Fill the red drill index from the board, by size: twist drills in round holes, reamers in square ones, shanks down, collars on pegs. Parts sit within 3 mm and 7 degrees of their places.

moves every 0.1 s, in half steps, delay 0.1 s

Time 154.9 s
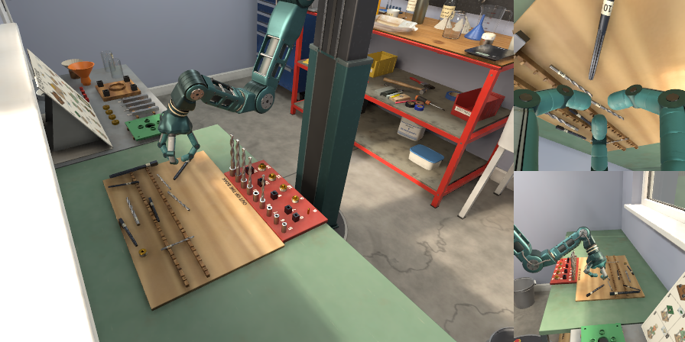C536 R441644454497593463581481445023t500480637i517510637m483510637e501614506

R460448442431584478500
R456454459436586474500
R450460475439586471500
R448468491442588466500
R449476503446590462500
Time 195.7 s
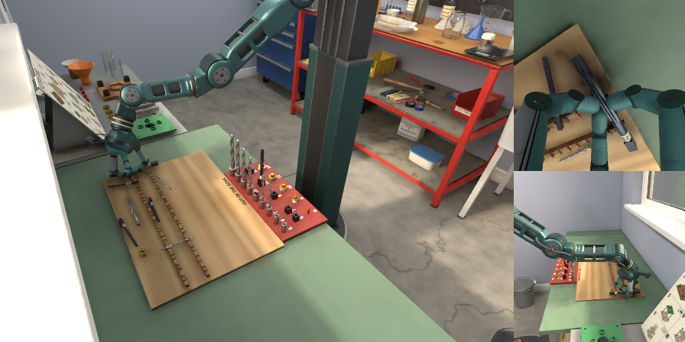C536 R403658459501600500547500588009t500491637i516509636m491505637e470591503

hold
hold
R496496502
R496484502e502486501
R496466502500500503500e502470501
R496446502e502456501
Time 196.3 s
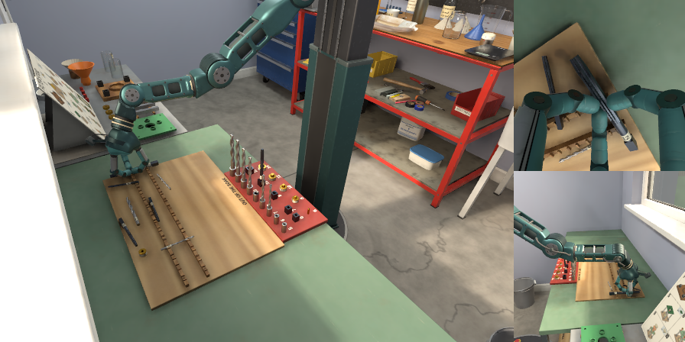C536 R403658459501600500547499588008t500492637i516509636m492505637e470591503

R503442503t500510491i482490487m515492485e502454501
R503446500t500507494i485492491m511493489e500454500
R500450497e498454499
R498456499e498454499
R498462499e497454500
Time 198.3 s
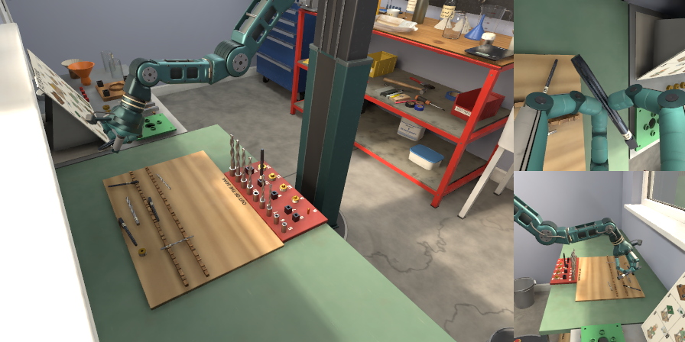C536 R400629457444578526496466594006t500493636i517510636m494504636e484581498

R522448451561432555500
R532446441563432553500
R546444434564432554500
R558444431565432553500
R569446430565436553500
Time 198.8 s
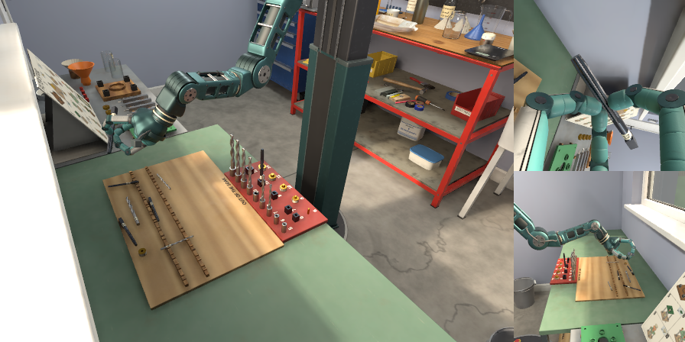C536 R405614442404527505478415548006t500493636i517510636m494504636e500589498

R582452430567438554500
R595460430571440555500
R604466435571442555500
R612474441573444556500
R614484451573448556500
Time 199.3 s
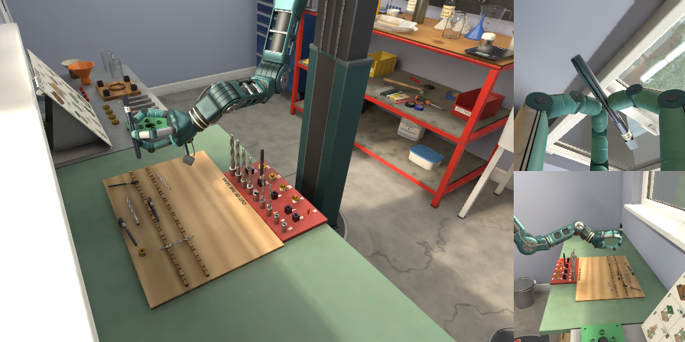C536 R429601422412493454517403483006t500493636i517510636m494504636e514596503

R618492459573452559500
R618498472575456560500
R617504486577460564500
R609508498575464566500
R602512510576468569500
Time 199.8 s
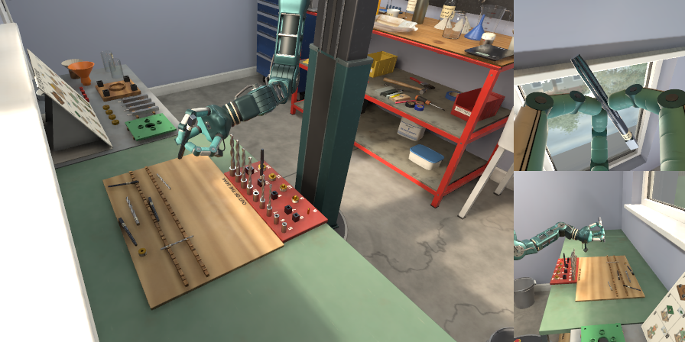C536 R461599412444500417574455450006t500493636i517510636m494504636e524600514

R592510526576472571500
R581508537575478573500
R569502548572482576500
R557494556570488579500
R545484565566494581500
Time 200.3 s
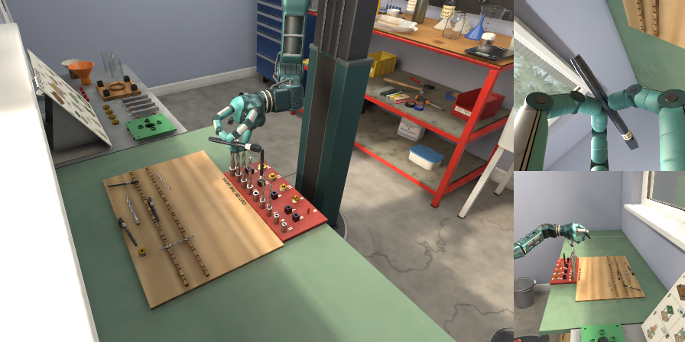C536 R485602419455529415585543469006t500493636i517510636m494504636e529602528

R536470573563500584500
R530458578561506587500
R526444583555512591500
R526438585548516593500
R528440587543520594500
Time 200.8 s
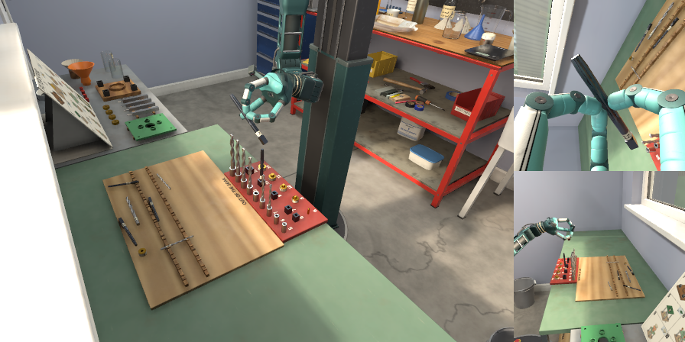C536 R494593440429527435526596512006t500493636i517510636m494504636e527602543

R523480573534520576500
R513556538520512542500
R500618513512504514500
R495640509510502503500
R492634517509500502500
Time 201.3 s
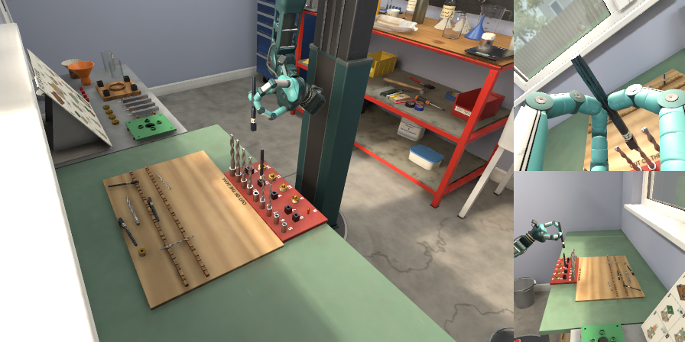C536 R499597455414499449477590537006t500493636i517510636m494504636e523600552

R491620524507500501500
R492600529507500501500
R494576526506498502500
R495548519
R497522507
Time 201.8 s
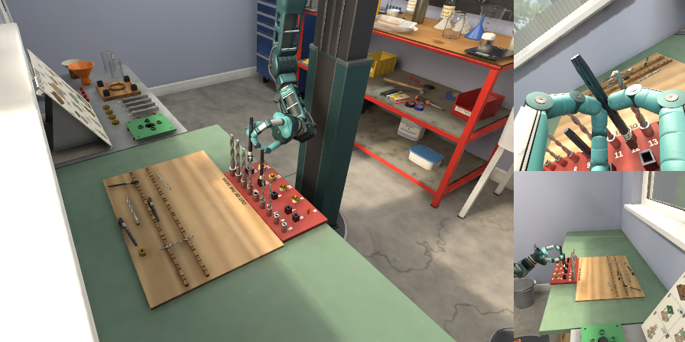C536 R497626460415500448474587542006t500493636i517510636m494504636e524601547

hold
hold
hold
R498508499503506500500
R500514497503512500500
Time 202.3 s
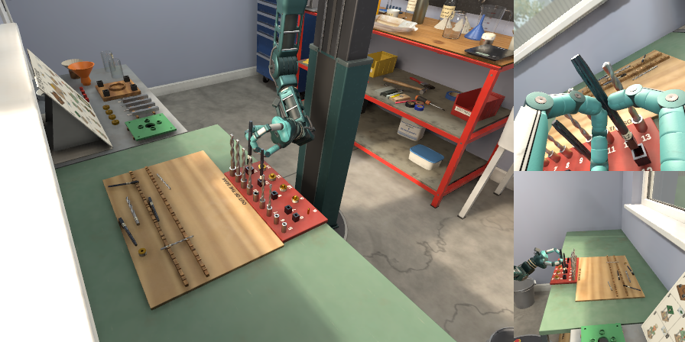C536 R496629461415500448474587542006t500493636i517510636m494504636e525601546

R501514496
R501510498
R499510502
R499510502
hold
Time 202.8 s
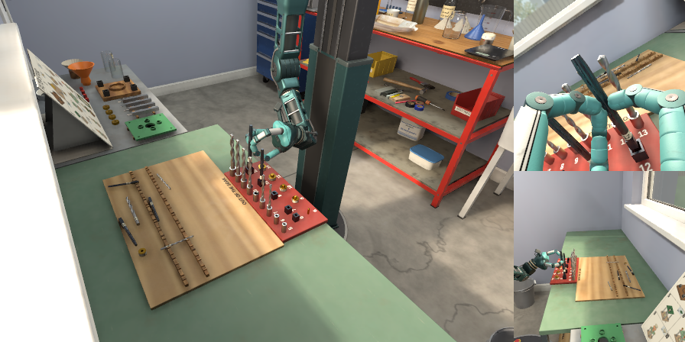C536 R496632461412501452476586545006t500493636i517510636m494504636e526602542

hold
hold
R498498499
R498492499504502498500
R498492499
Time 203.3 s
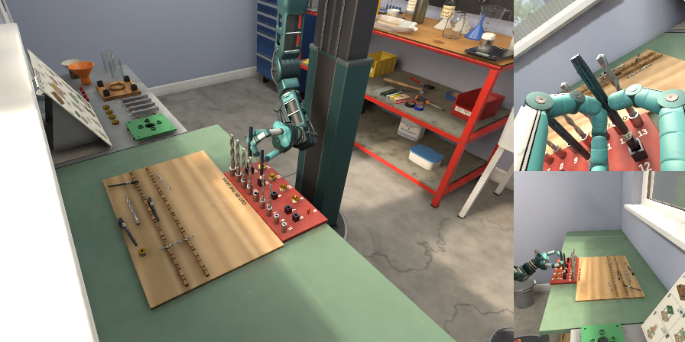C536 R496632461412501452476586545006t500493636i517510636m494504636e526602542

R500496500500500500500
R500498500
hold
hold
hold
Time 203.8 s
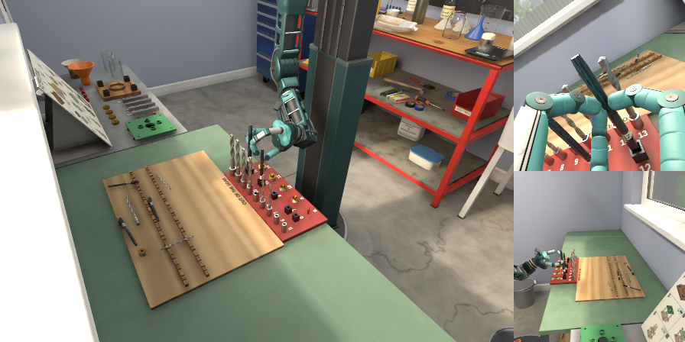C536 R496631461412501453477586546006t500493636i517510636m494504636e526602542

hold
R502502501
R500506500
R500510500
R499510502
hold
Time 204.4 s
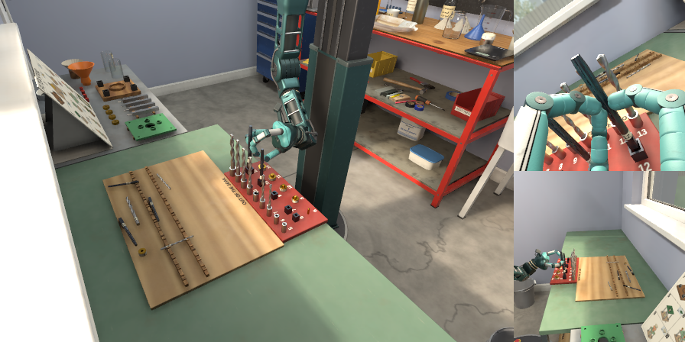C536 R496632461412501453477586545006t500493636i517510636m494504636e526602542

hold
hold
R496500499501496498500
R496496499503490497500
R497494500
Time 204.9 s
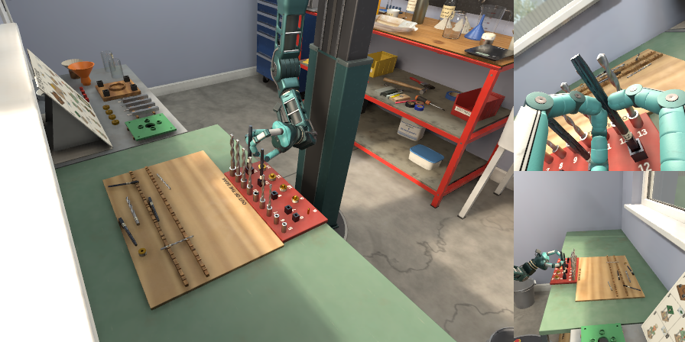C536 R496632461413502451476586545006t500493636i517510636m494504636e526602542

hold
hold
hold
R500498500499500502500
hold
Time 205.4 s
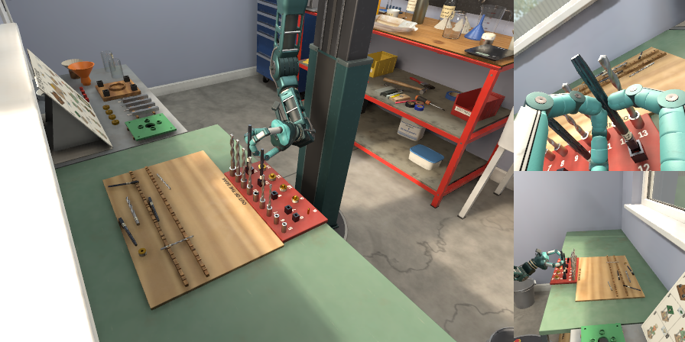C536 R496632461414502449476586545006t500493636i517510636m494504636e525602545

R502502501
R502506501
R500508500
R500510500
hold
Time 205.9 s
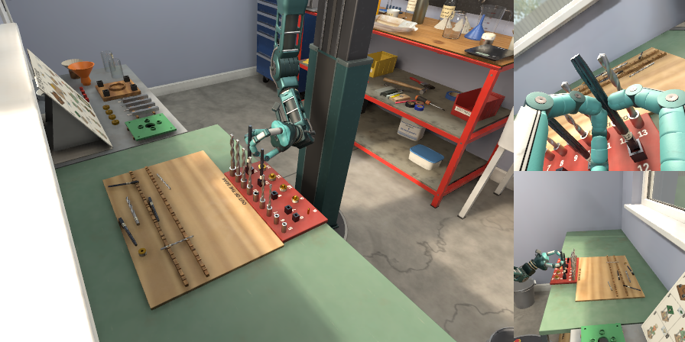C536 R496632461414501449475586544006t500493636i517510636m494504636e525602544

hold
hold
R498502499501510498500
R498496499503520500500
R501494498503516500500
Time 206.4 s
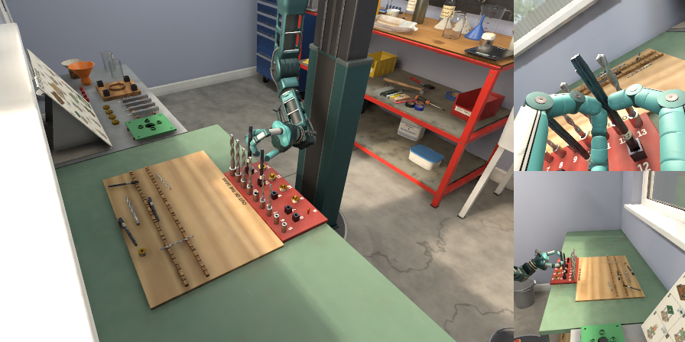C536 R496632461412502453477586546006t500494635i517510636m494504636e526602542

R501496498
hold
hold
R502498501497502500500
R502496501
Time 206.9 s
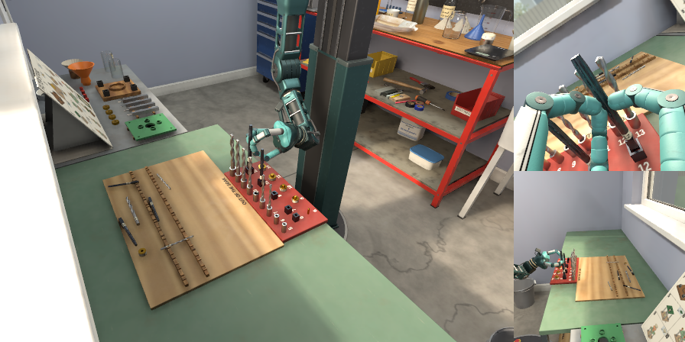C536 R496632461409502458480586547006t500494635i517510636m494504636e526602540

R501500498
R500506500
R499510502
R499510502
R500506500
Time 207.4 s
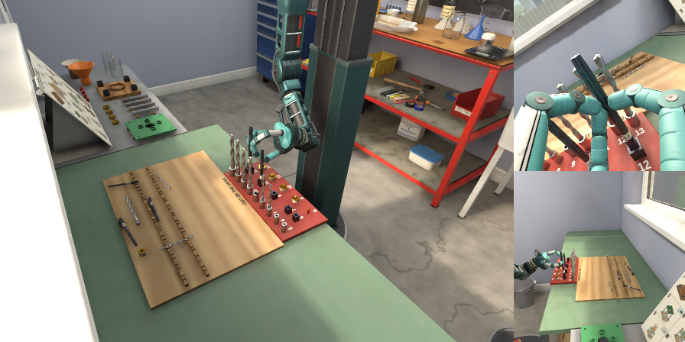C536 R496633461409501458480586546006t500494635i517510636m494504636e527602539

hold
hold
hold
R499502502501492498500
R499500502501484498500
R497496503500480500500
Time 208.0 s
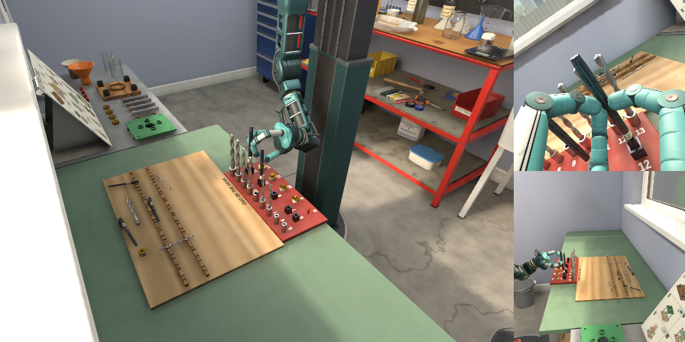C536 R497633461410501456479586546006t500494635i517510636m494504636e527602539

R497492503500482500500
R499494502500488500500
hold
hold
hold
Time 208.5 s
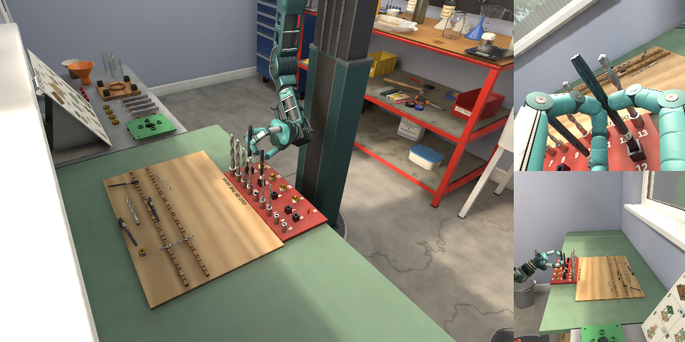C536 R496632461416502445473586543006t500494635i517510636m494504636e525601546

R500498500499502502500
R500498500496504502500
R500502500
R500506500
R500510500
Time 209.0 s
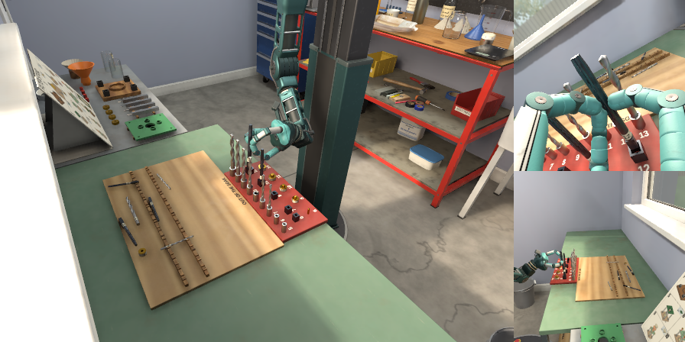C536 R496632461415500447473587542006t500494635i517510636m494504636e525602545

R500510500
R499510502
R497510500
hold
Rm516491484
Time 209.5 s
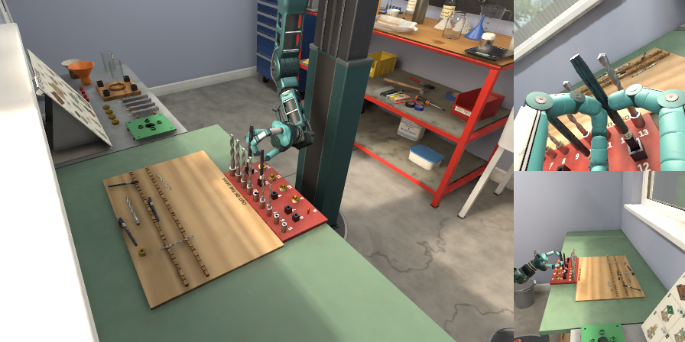C536 R497633461415499447473587542006t500494635i517510636m494503636e526602543

R497510500501502498500
R496506499501512498500
R495502496503522500500
R497500495503526500500
R498498493501526498500
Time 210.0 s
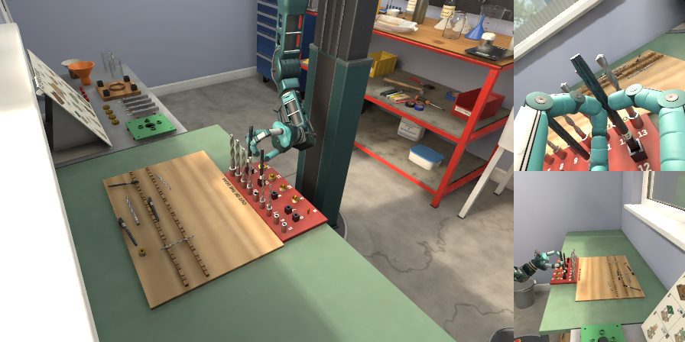C536 R496633461411499454476586544006t500494635i517510636m494503636e527602540

R500496497501518498500
hold
hold
hold
hold
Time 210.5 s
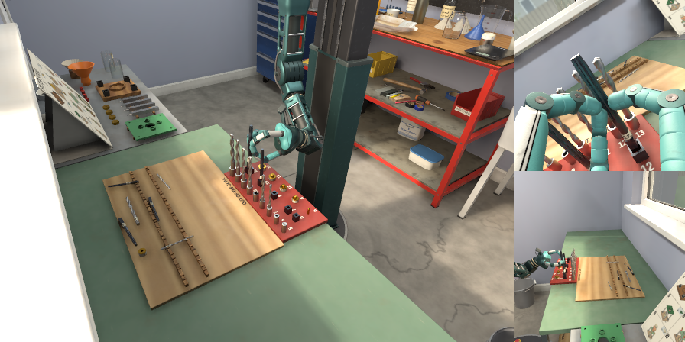C536 R496632461406500465483586548006t500494635i517510636m494503636e529603535

R501498498
R500500500
R500506500
R500510500
R500510500
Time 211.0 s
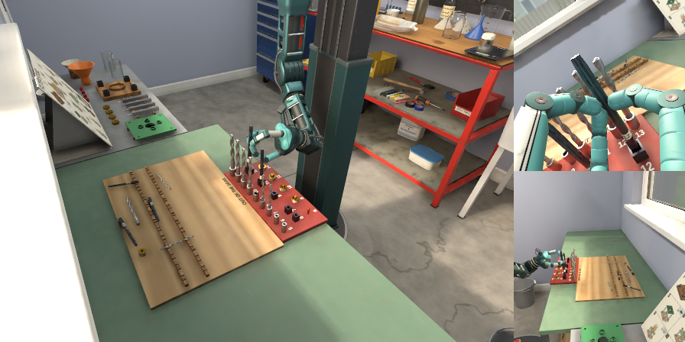C536 R496633461406500465483586548006t500494635i517510636m494503636e529603534

hold
hold
hold
R494504501501488496500
R496498502502478494500
